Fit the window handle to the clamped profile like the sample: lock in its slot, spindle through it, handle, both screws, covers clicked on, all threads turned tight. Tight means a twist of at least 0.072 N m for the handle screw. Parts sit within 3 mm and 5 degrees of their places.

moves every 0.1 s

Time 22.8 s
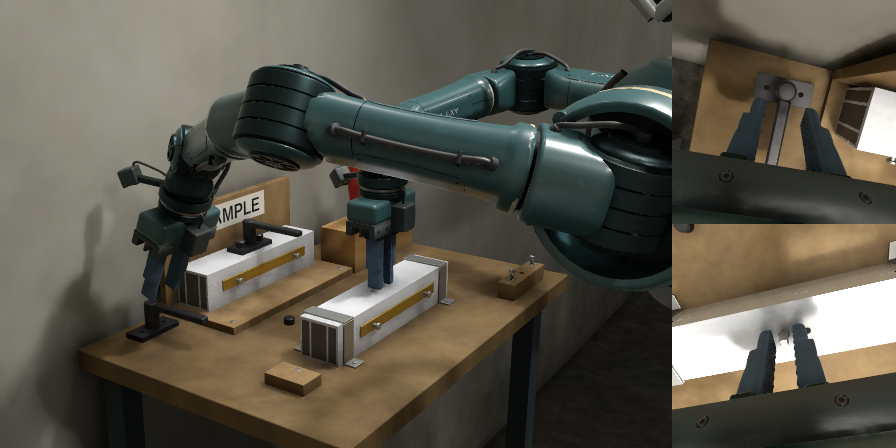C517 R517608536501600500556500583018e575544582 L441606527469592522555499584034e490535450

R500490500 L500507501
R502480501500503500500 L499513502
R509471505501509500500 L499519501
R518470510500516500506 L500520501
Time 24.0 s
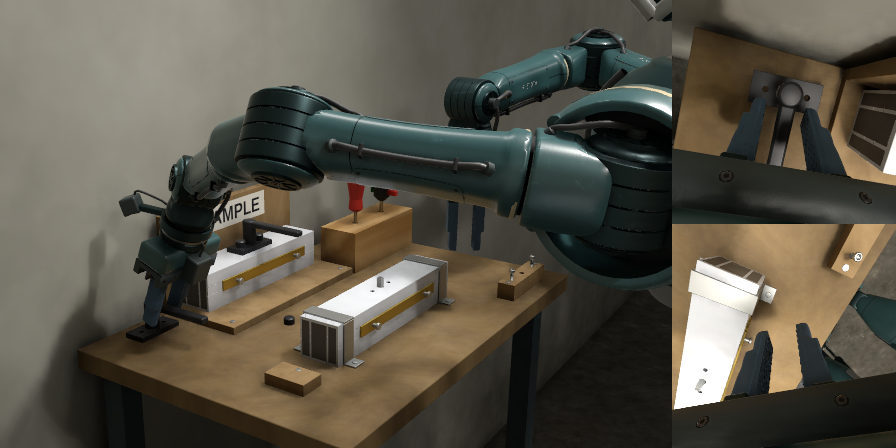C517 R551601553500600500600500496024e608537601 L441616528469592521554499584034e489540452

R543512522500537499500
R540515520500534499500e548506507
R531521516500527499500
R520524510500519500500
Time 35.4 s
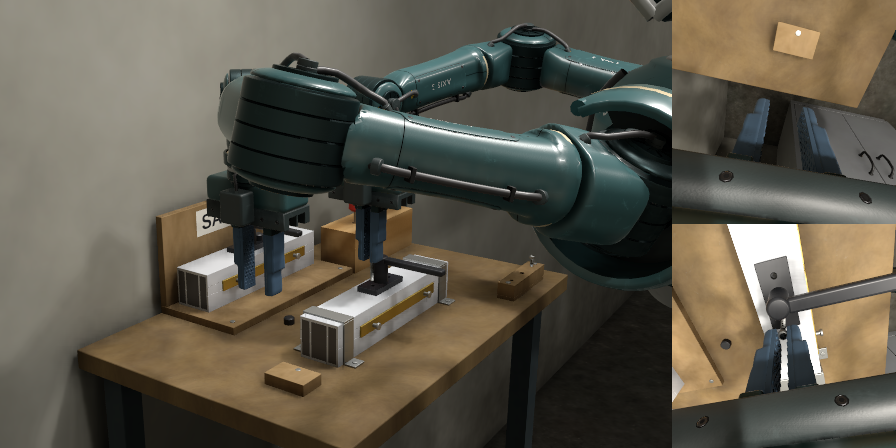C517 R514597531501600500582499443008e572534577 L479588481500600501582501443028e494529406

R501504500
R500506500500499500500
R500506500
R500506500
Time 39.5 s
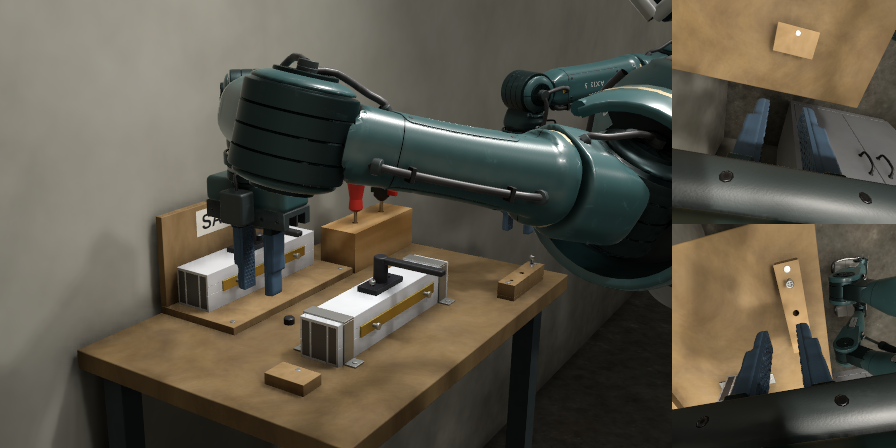C517 R576603576500600499583500444024e646542602 L480588481500600501582501443028e494529406

R523533516
R510526508
R502517503
R500508500
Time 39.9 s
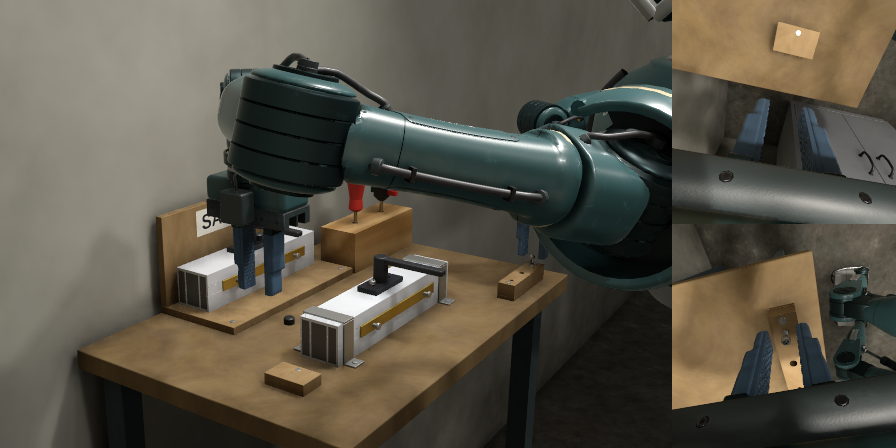C517 R582614581501600500583499444024e653546601 L479588481500600501582501443028e494529406

hold
hold
hold
R499499500
R499499499500501500500
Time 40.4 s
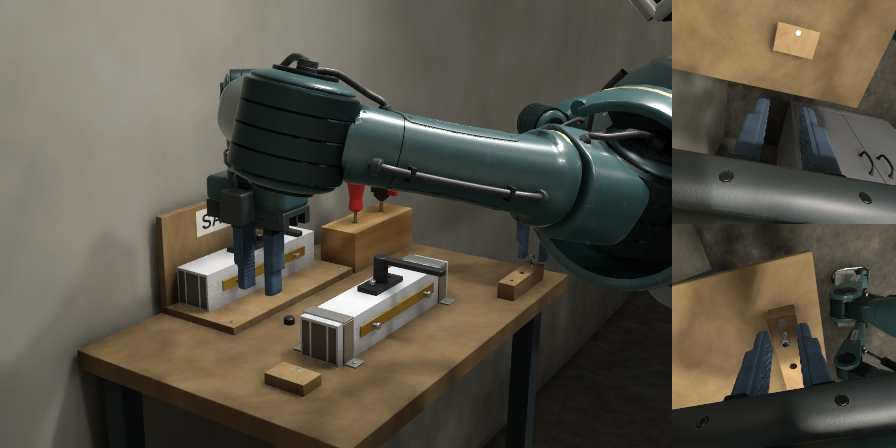C517 R582614581501600500583499444024e652546601 L479588481500600501582501443028e494529406

hold
hold
hold
R500500500500500500476
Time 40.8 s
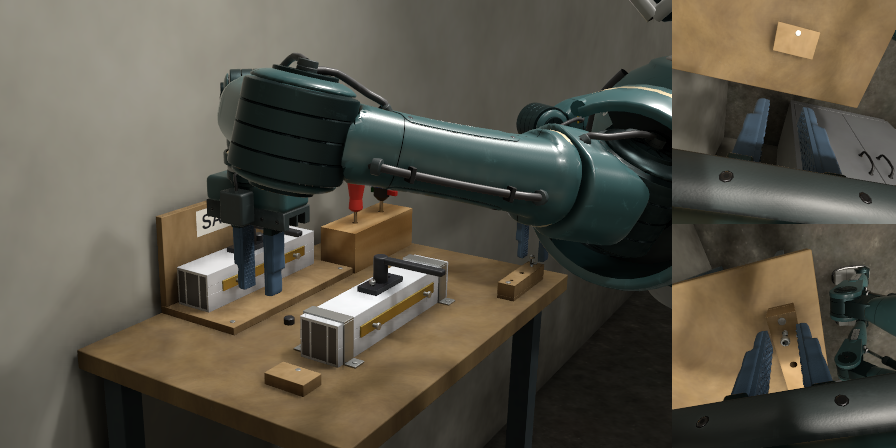C517 R582614580501600500582499443022e652546601 L480588481500600501582501443028e494529406

hold
hold
hold
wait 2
R500496500
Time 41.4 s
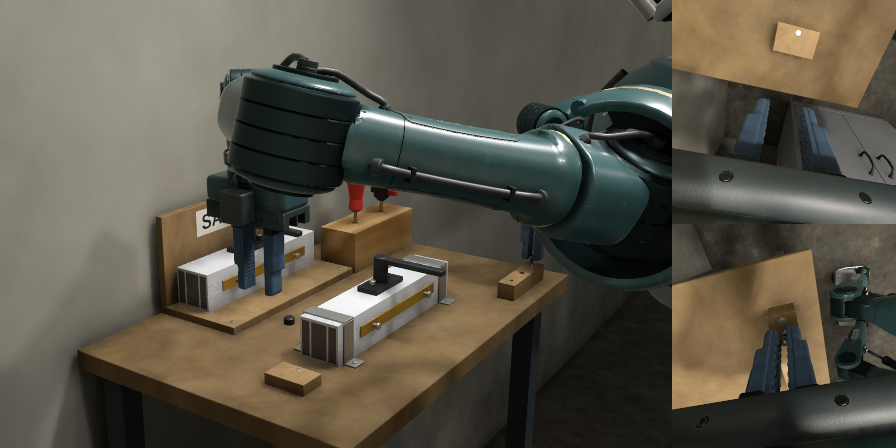C517 R582614580501600500582499443008e652546601 L480588481500600501582501443028e494529406

R500489500
R499476500
R497461499
R489451497
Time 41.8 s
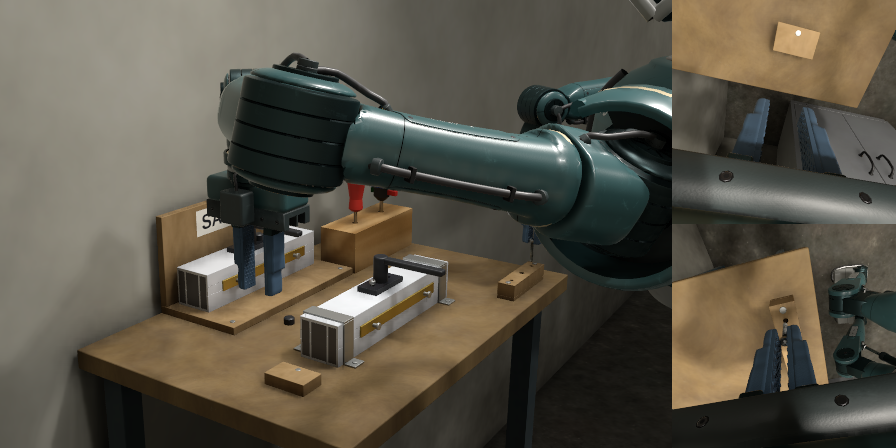C517 R581605580500600500582500443008e653545600 L480588481500600501582501443028e494529406

R476450493e473479506
R461460488e455475508
R448476483e440475506
R441490479
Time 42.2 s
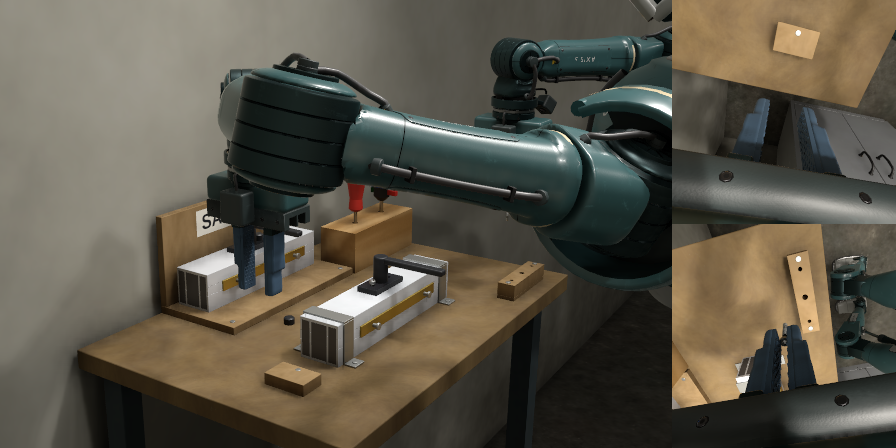C517 R567588576501600500582499443008e636535603 L480588481500600501582501443028e494529406

R440497475
R442501469
R445502463
R448502458e438493479
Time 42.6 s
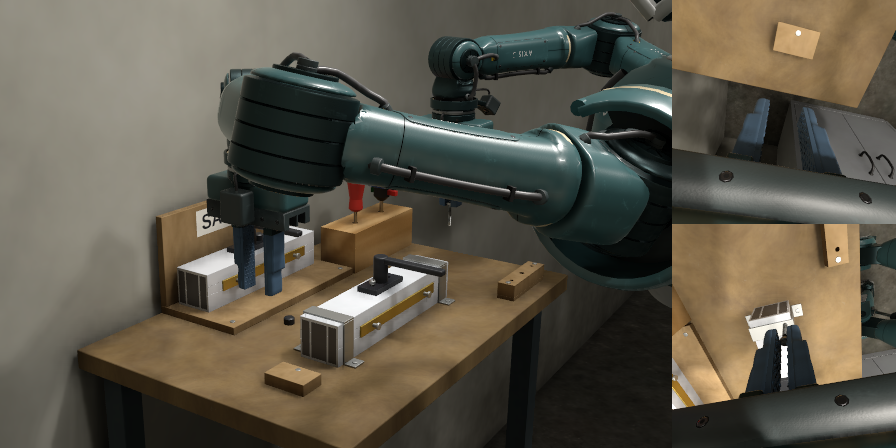C517 R543587563501600500582499443008e607531599 L479588481500600501582501443028e494529406

R452503454e441494474
R457508455e448499473
R463517460500499501500
R474522471
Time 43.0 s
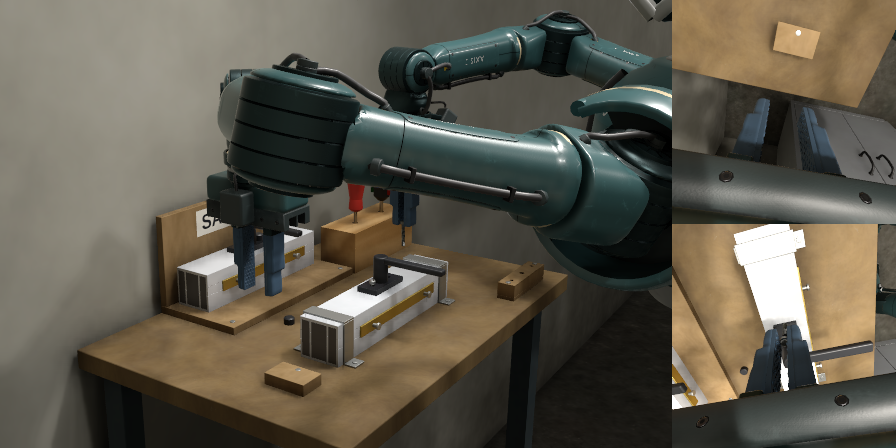C517 R525590545501600500582499443008e585530588 L479588481500600501582501443028e494529406

R486522484
R495515495
R499507500
hold
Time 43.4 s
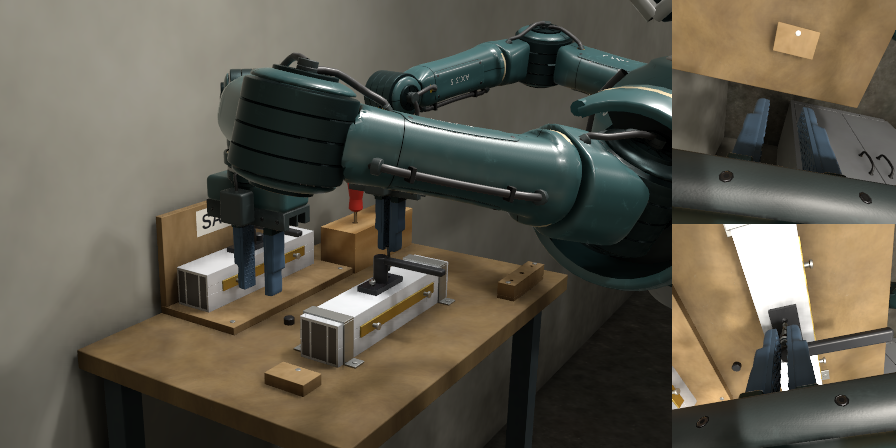C517 R521597541501600500583499444008e580534585 L480588481500600501582501443028e494529406

L500500500
hold
R500501500
hold
R500503500
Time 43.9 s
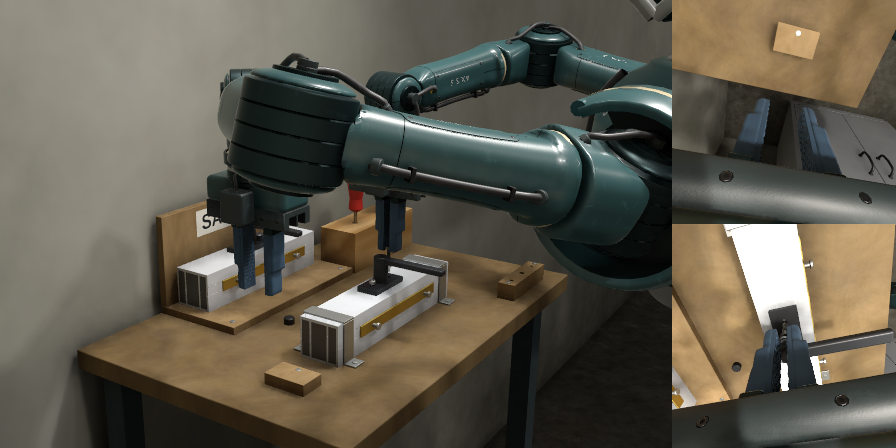C517 R521597541501600500583499444008e580534585 L480588481500600501582501443028e494529406

R500505500
R500506500
R500506500
R500506500
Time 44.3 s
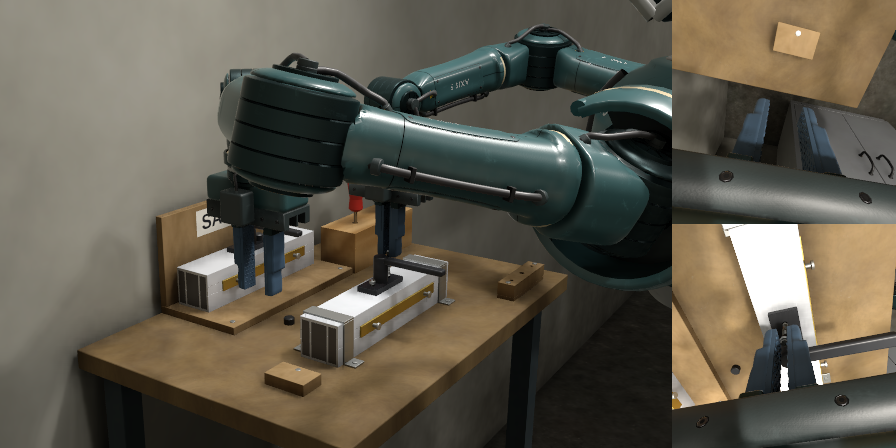C517 R521599541501600500583499444008e580535585 L480588481500600501582501443028e494529406

R500506500
R500506500
R500506500
R500506500
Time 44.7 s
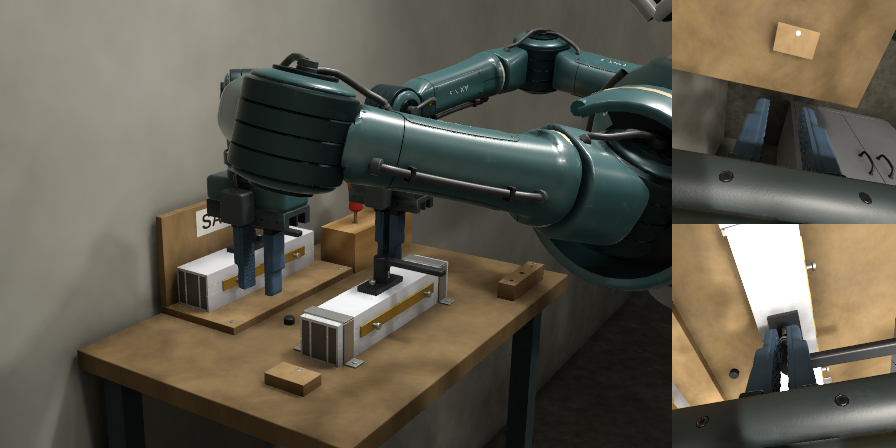C517 R521602541501600500583499444008e580536585 L480588481500600501582501443028e494529406

R500506500
R500506500
R500506500
R500506500
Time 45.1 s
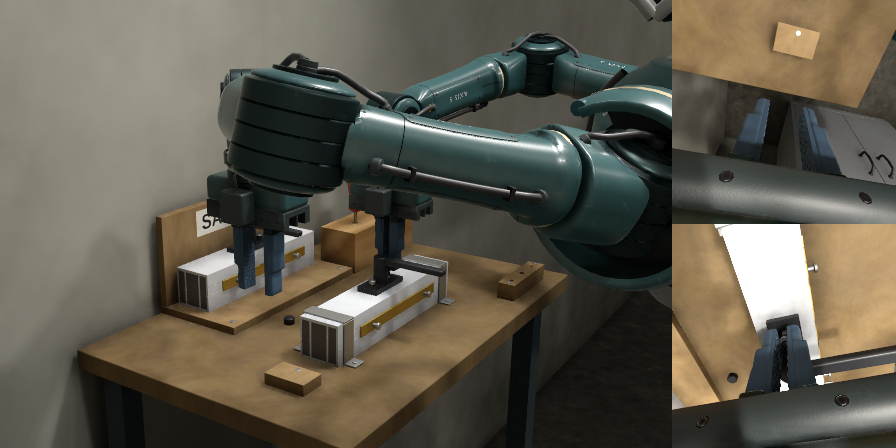C517 R521604541501600500583499444008e579537585 L480588481500600501582501443028e494529406

R500506500
R500506500
R500504500
hold
